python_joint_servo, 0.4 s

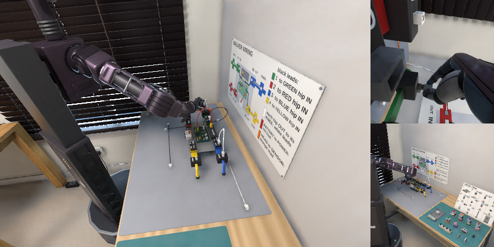R joints 11 69 -50 92 -61 -28 77, 495 -406 111, 66 -52 -54, 71 66 24, 1, tips 12 29 104, 13 49 106, 6 38 53, -9 36 47, -18 35 43. Torso joints 713. Base. Camera -259 -829 646, 64 49 -60, 56 -82 -8
arm.servo_j([0.187, 1.198, -0.873, 1.614, -1.069, -0.481, 1.341])
arm.gripper.move(0.001)
arm.move_thumb(0.012, 0.029, 0.104)
arm.move_index(0.013, 0.049, 0.106)
arm.move_middle(0.006, 0.038, 0.053)
arm.move_ring(-0.009, 0.036, 0.047)
arm.move_little(-0.018, 0.035, 0.043)
torso.move(0.713)
base.move(0.000, 0.000, 0.000)

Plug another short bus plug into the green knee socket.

arm.servo_j([0.397, 1.276, -1.069, 1.689, -0.601, -0.420, 0.809])
arm.gripper.move(0.000)
arm.move_thumb(0.018, 0.048, 0.097)
arm.move_index(0.017, 0.028, 0.097)
